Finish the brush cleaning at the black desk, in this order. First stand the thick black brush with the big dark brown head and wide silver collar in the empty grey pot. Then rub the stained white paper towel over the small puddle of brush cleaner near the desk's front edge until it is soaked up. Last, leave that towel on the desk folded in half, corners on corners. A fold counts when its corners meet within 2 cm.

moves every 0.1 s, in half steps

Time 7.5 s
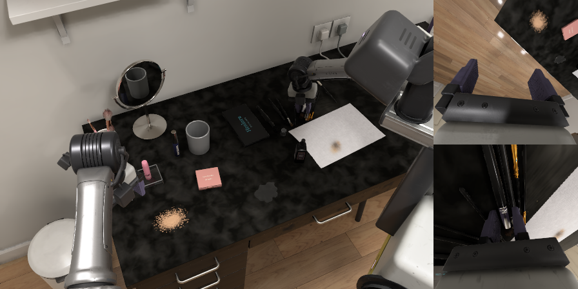C551 R582764511519598493592479465025e631683470 L451675358500600500561500579094e467644279

R500500500500500500475
hold
hold
hold
hold
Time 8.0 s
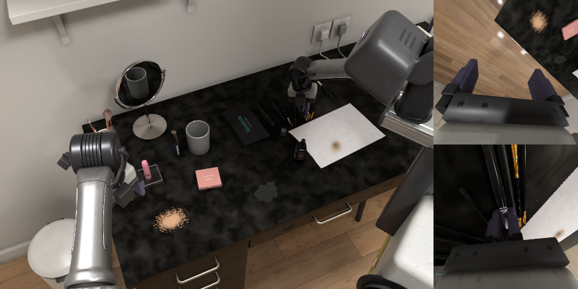C551 R582764511519598493592479465012e631683470 L451675358500600500561500579094e467644279

hold
hold
hold
R500480500
R498456500
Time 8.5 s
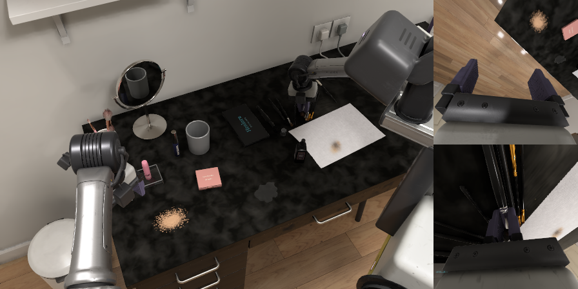C551 R582761511519598493592479465012e632682470 L451675358500600500561500579094e467644279

R486436497498504504500
R469428490494508508500
R447436479491514516500
R428448472487520523500
R418454468485522525500
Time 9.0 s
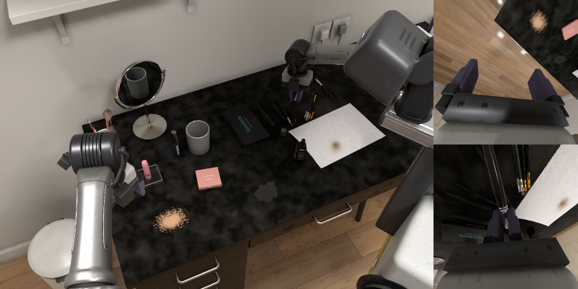C551 R569745506504599484589489455012e634676471 L451675358500600500561500579094e467644279

R414456468485522527500
R412456467485522527500
R414454468483522527500
R414454468483522529500
R414454468485524529500
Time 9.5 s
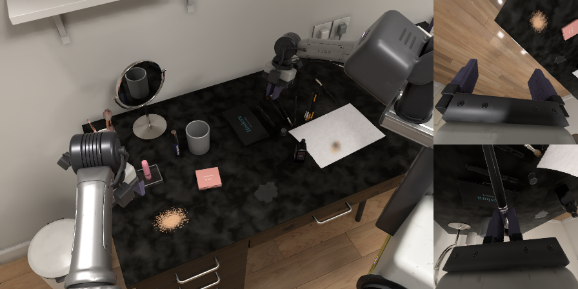C551 R546733498475593472579503438012e628676471 L451675358500600500561500579094e467644279

R414454468485524527500
R414454468485522527500
R414454470485522527500
R414454470485522527500e478498497
R416456468485522527500
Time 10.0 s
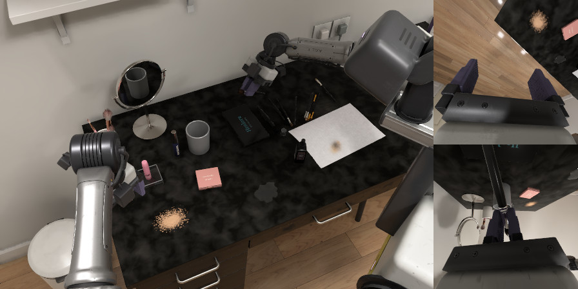C551 R523720489447579469562510422012e622677471 L451675358500600500561500579094e467644279

R418460468487522527500
R422466470485522527500
R426472472485524529500
R433478473485524529500
R439482473485522527500
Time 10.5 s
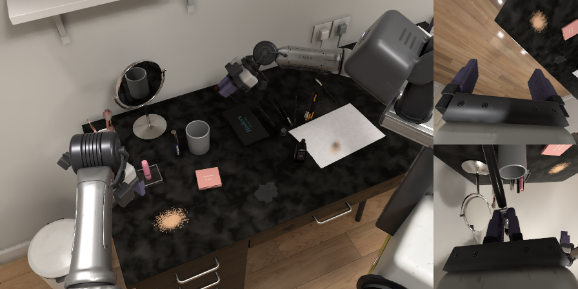C551 R502712481423558473541512409012e616681469 L451675358500600500561500579094e467644279

R441484473485522527500
R441486475485522527500
R441488473485522527500
R443490473487524527500
R443490473487524527500
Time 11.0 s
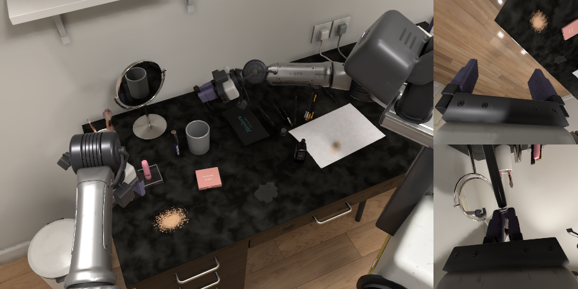C551 R488709475408537484520507402012e610688466 L451675358500600500561500579094e467644279

R445490475485522527500
R451490479487518523500
R461492484491516518500
R480496491495510510500
hold
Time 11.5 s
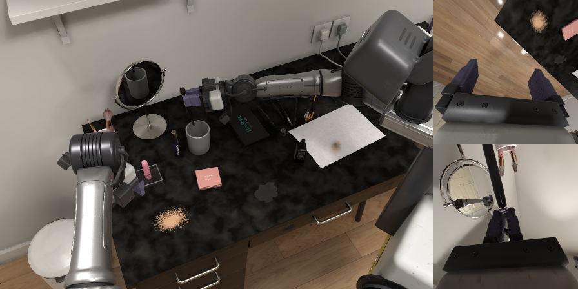C551 R476707470402518496504500400012e603689463 L451675358500600500561500579094e467644279

hold
hold
R500526500
R500552500
R502570496
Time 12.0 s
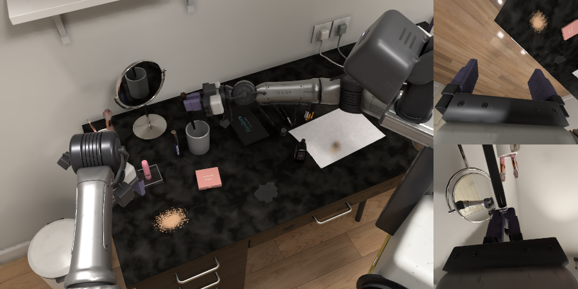C551 R476714470402518496504499400012e603695461 L451675358500600500561500579094e467644279

R502572498502498502500
R502570500
R502564500
R500546500
R500532500
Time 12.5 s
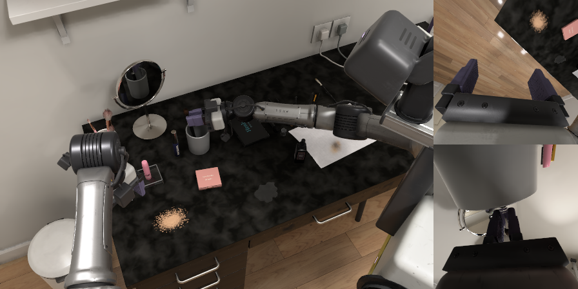C551 R477730469402517495505500400012e601713449 L451675358500600500561500579094e467644279

R500524500
R502522500500500500522
R502512500
R500504500
hold
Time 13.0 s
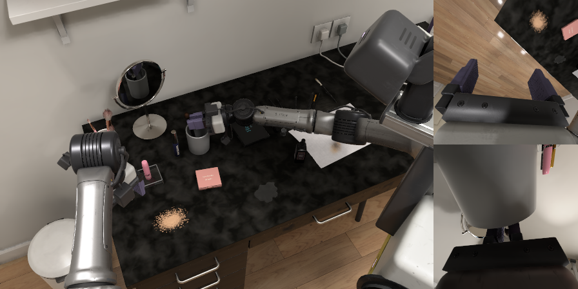C551 R477733470402517495505500400016e600716446 L451675358500600500561500579094e467644279

hold
hold
hold
R500500500
hold
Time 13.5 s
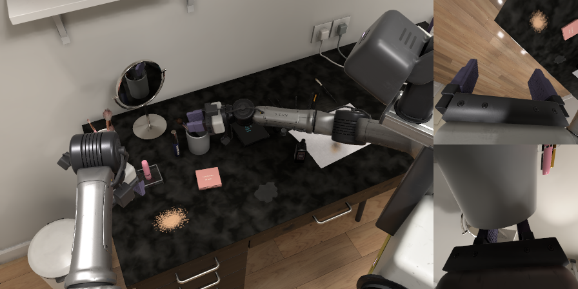C551 R477733470402517495505501400034e600716446 L451675358500600500561500579094e467644279

hold
R530484502
R558470503500500498500
R574462504506494496500
R572456500512486493500
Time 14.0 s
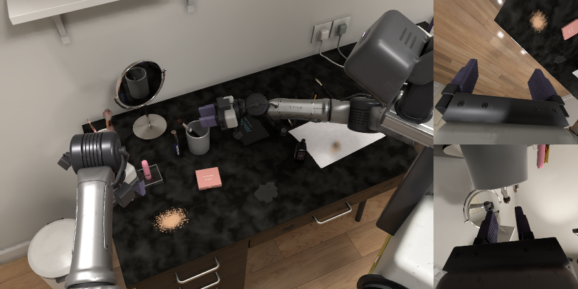C551 R489727470402519493508503400034e612711454 L451675358500600500561500579094e467644279

R564454497517478489500
R560454497521474487540
R562462499523472487540
R566472499523472487540
R562484499523472487540
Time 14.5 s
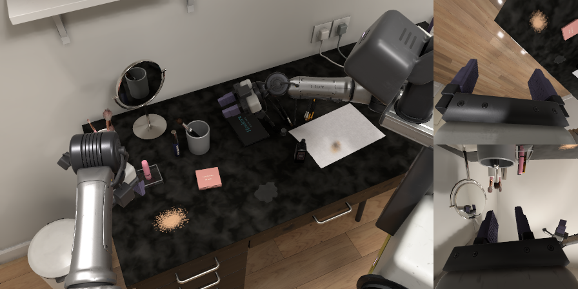C551 R506717469409534476532520407038e627700463 L451675358500600500561500579094e467644279

R558492499523472487540
R558500497521472487540
R560504497521472487540
R562510499523472487533
R562510499523472487500
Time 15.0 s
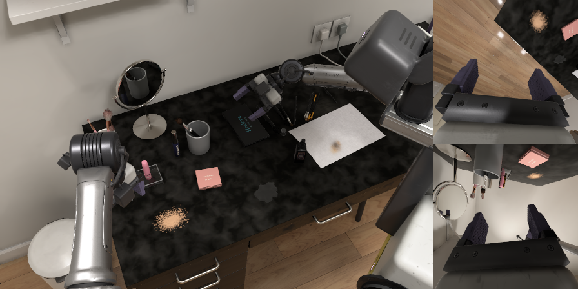C551 R521718469421549464555532423074e637693466 L451675358500600500561500579094e467644279

R562510499521474487500
R562508499521474487500
R564510499523472487500
R564510501523472487500
R564508501523474487500
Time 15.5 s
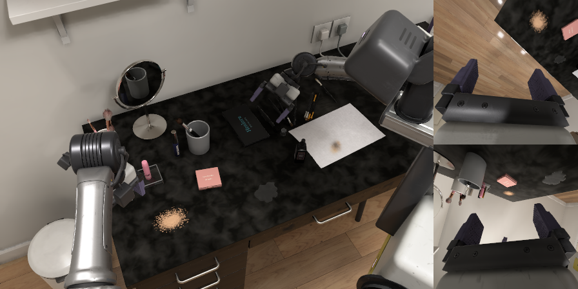C551 R540721469439568459577539450094e646687467 L451675358500600500561500579094e467644279

R562508501521474487500
R562508501521474487500
R564508501523474487500
R564510501523472487500
R564510501521472487500
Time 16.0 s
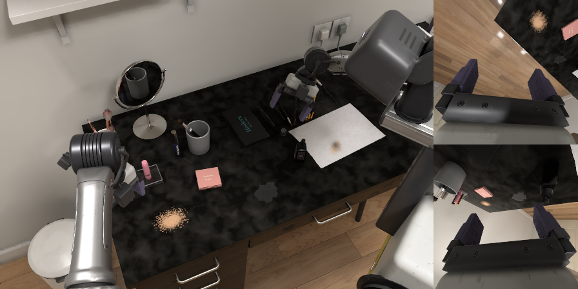C551 R556723469456581462590537476094e655681467 L451675358500600500561500579094e467644279

R564508503521474487500
R564508503523474485500
R562508503523474485500
R562508503521474487500
R564508503521474487500
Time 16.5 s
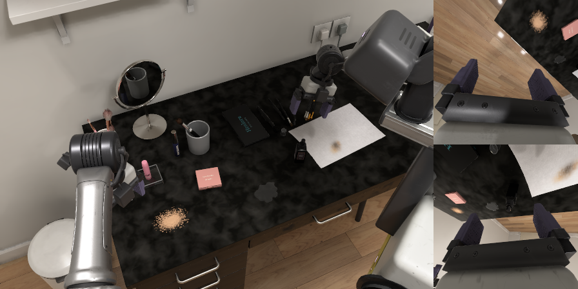C551 R575725470478594473596525509094e664675466 L451675358500600500561500579094e467644279

R564508503523474487500
R562506505523472487500
R562506505521472487500
R562506505521474487500
R562506505521476487500
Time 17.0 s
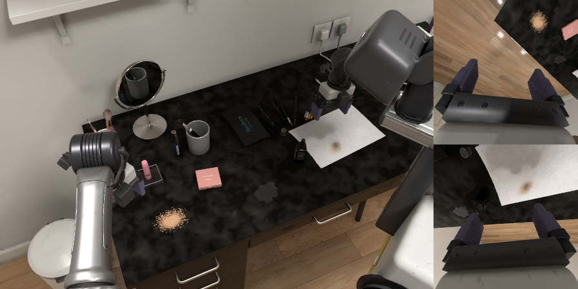C551 R592727471494599491592509537094e673668462 L451675358500600500561500579094e467644279

R554506503519478489500
R540504502516482491500
R522502501510490495500
hold
hold
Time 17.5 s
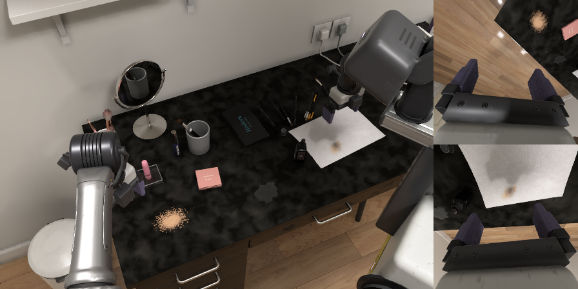C551 R599728471500600500588500547094e678664460 L451675358500600500561500579094e467644279

hold
R489528511
R477558521
R465580526
R462588530e451552517
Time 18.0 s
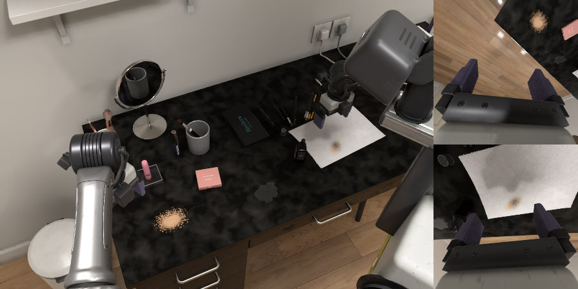C551 R595738475500600500588500547094e673670462 L451675358500600500561500579094e467644279

R464592532e445552515
R464588532500500500500
R471572526
R481554517
R490538509
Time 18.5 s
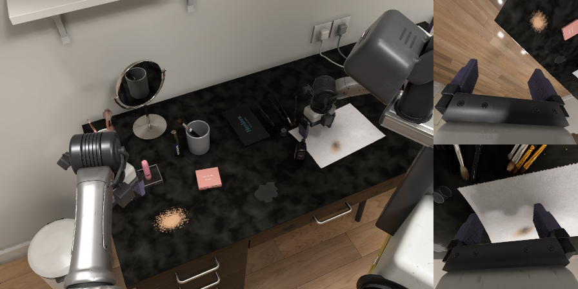C551 R586760482500600499588500547094e660683465 L451675358500600500561500579094e467644279

R496528504
R500524502
R500522500
hold
R500504500
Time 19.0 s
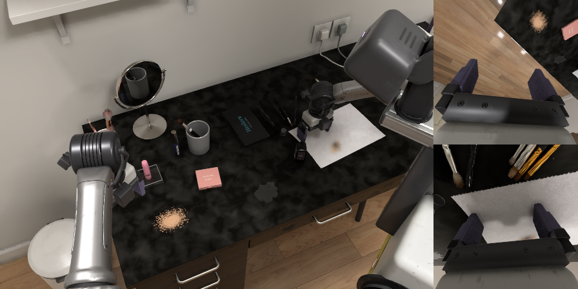C551 R586765483500600500588500547094e658686464 L451675358500600500561500579094e467644279

hold
hold
hold
hold
R507504486
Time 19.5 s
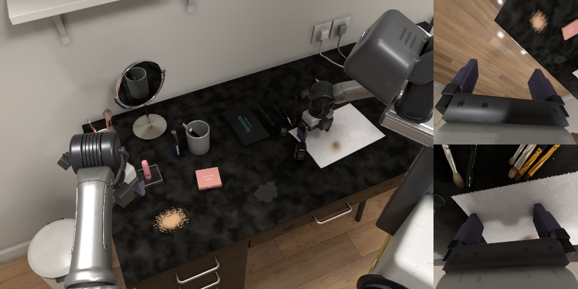C551 R586765482500600500588500547094e658686464 L451675358500600500561500579094e467644279

R520504461500502500500
R531504436500504500500
R538504424498504500500
R540504422498506498500
R538504420498506498500
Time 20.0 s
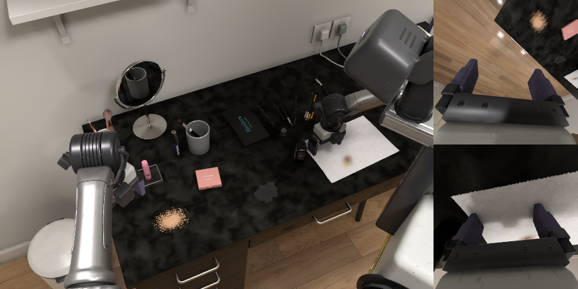C551 R594765466500600500590500543094e666682463 L451675358500600500561500579094e467644279

R538504420500506500500
R540504420500506500500
R528504420498506498500
R504506422498506498500
R472506429500508500500
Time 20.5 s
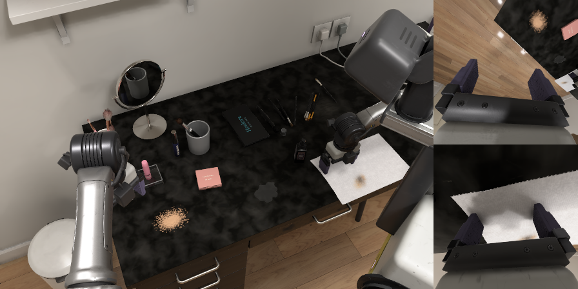C551 R599765446500600500592500538094e671681461 L451675358500600500561500579094e467644279

R445504445500508500500
R428504458498508500500
R418504466498506500500
R418504470500508500500
R418504468500510500500
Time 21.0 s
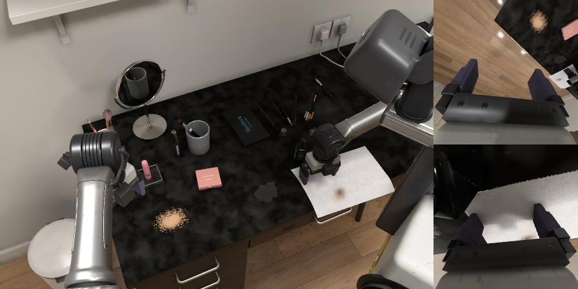C551 R580765436500600500595500531094e656695461 L451675358500600500561500579094e467644279

R424504470500512500500
R430504472500512500500
R451504481500508500500
R475504489500504500500
hold
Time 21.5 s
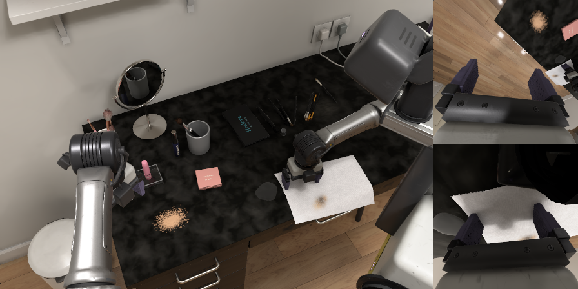C551 R567765431500600500597500524094e643704460 L451675358500600500561500579094e467644279

hold
hold
R498504498
R492504496
R488504495
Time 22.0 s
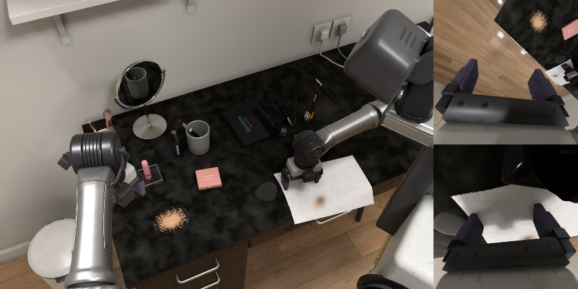C551 R567765431500600500597500524094e642705460 L451675358500600500561500579094e467644279

R486504495
R486504495
R486504495
R486504495
R486504495
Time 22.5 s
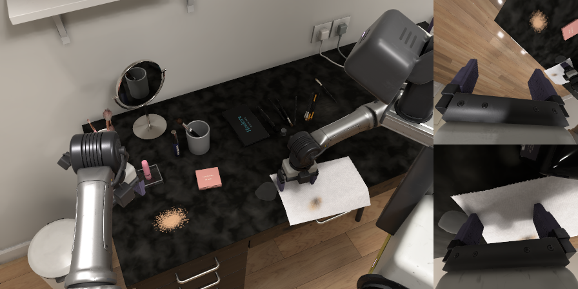C551 R563765430500600500597500524094e638706459 L451675358500600500561500579094e467644279

R486504497
R486504497
R486504495
R486504495
R486504495500500498500
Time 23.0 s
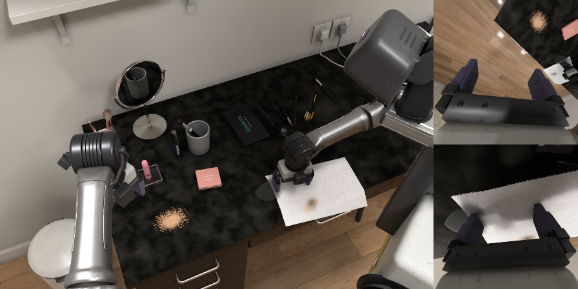C551 R560765429500600500597500524094e635707459 L451675358500600500561500579094e467644279

R486504495
R484504495
R484506495
R486504495
R486504495
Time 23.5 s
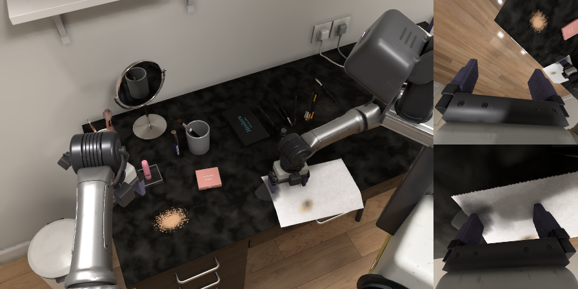C551 R556765428500600500597500524093e631709458 L451675358500600500561500579094e467644279

R484504495
R486504495
R486504495500498498500
R486504495
R486504495
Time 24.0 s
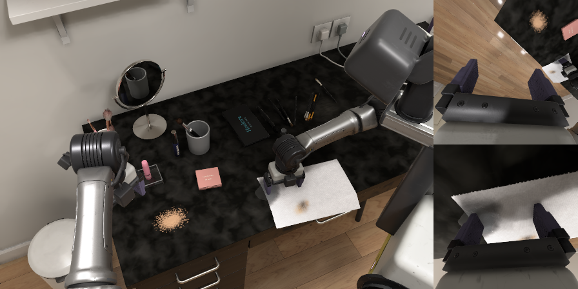C551 R553765427500600500597500525093e628710457 L451675358500600500561500579094e467644279

R486504495
R486504495
R486504495
R486504495
R486504493
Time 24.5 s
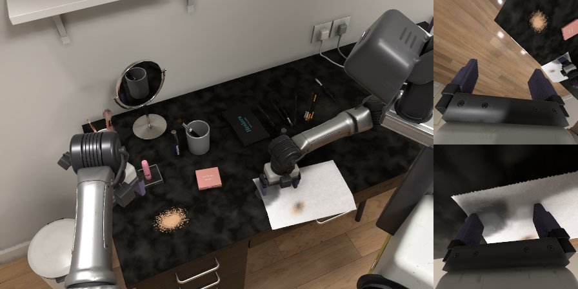C551 R549765426500600500597500525094e624711457 L451675358500600500561500579094e467644279

R486504493
R486504495
R486504495
R486504495
R488504493500498498500
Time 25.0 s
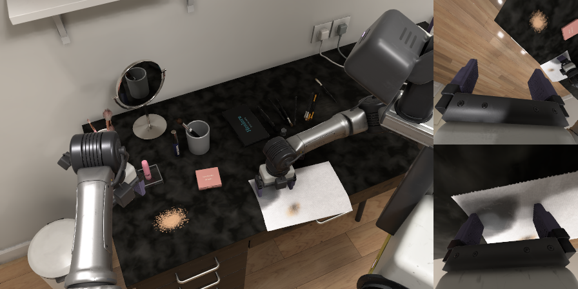C551 R546765425500600500597500525094e621711456 L451675358500600500561500579094e467644279

R488504493
R486506493
R486506493
R486504493500498498500
R486504493
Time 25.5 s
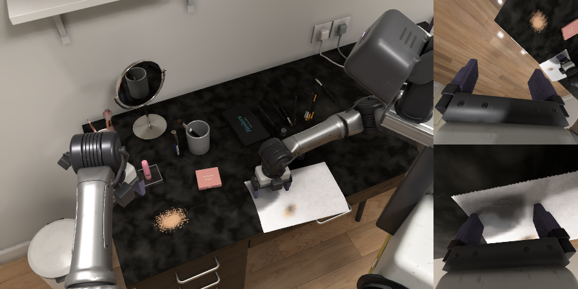C551 R542765424501600500597500526093e617712455 L451675358500600500561500579094e467644279

R486504493500498498500
R488504493
R488504493500498498500
R488504493
R486504493
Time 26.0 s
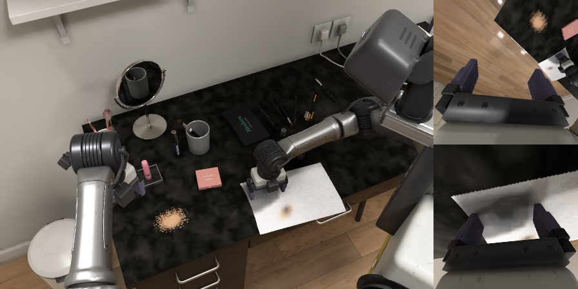C551 R539765423501600500596499527093e614713454 L451675358500600500561500579094e467644279

R486506493500498498500
R487506491
R487504491
R487504491500498498500
R485504491
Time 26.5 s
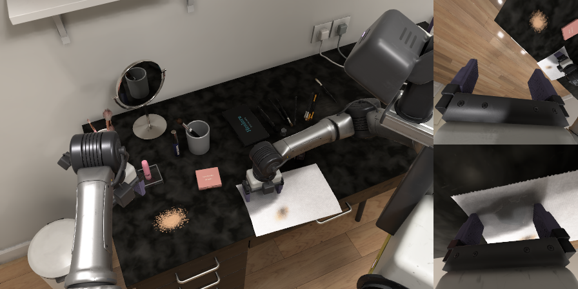C551 R535765421501600500596499528093e610713452 L451675358500600500561500579094e467644279

R486506493500498498500
R488504493
R488504493500498498500
R486504493
R486504493
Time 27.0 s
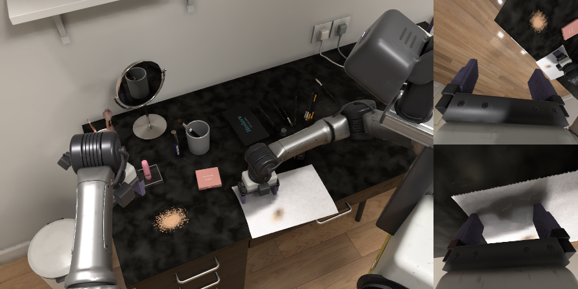C551 R532765420501600500596499529093e607713451 L451675358500600500561500579094e467644279

R488504493500498498500
R488504493
R487504491
R487504491500498498500
R488504493
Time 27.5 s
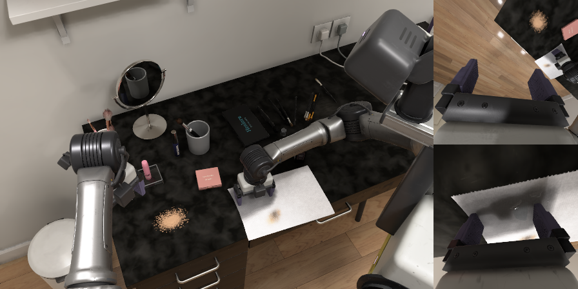C551 R529765418501600500595499530093e604713450 L451675358500600500561500579094e467644279

R490504495
hold
hold
hold
R496504496
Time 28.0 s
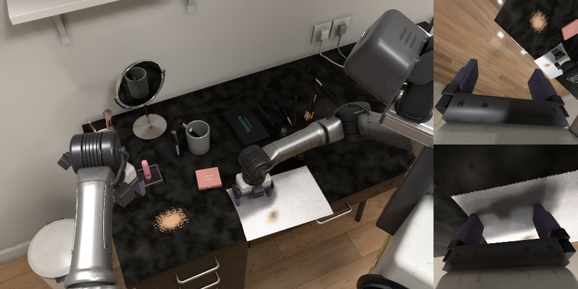C551 R528765418501600500595499530093e602713449 L451675358500600500561500579094e467644279

R490504495
R486504493
R486504493
R488504493500498498500
R488504493
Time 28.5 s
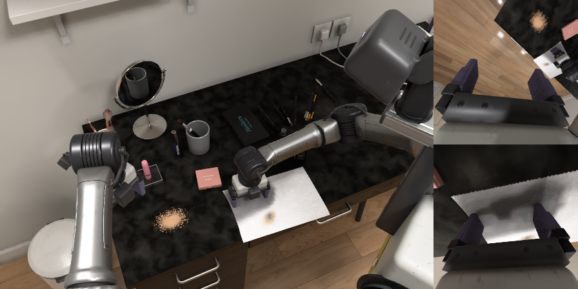C551 R524765417501600500595499531093e600714448 L451675358500600500561500579094e467644279

R488504493
R486506493
R486506493
R488504493
R487504491
